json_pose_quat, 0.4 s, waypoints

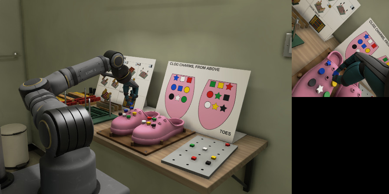R 514 266 125, 0 0 -100, 100 0 0, 4, tips 13 27 105, 14 49 106, 5 38 53. Base. Camera -238 -530 420, 71 67 -24, 69 -72 3
{"arm": {"position": [0.514, 0.266, 0.125], "rotation": [0.000, 0.706, 0.709, 0.000], "gripper": 0.004, "thumb": [0.013, 0.027, 0.105], "index": [0.014, 0.049, 0.106], "middle": [0.005, 0.038, 0.053]}, "base": [0.000, 0.000, 0.000]}

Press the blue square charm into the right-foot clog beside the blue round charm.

{"arm": {"position": [0.513, 0.268, 0.115], "rotation": [-0.001, 0.705, 0.709, 0.001], "gripper": 0.000, "thumb": [0.014, 0.037, 0.102], "index": [0.014, 0.041, 0.103]}}
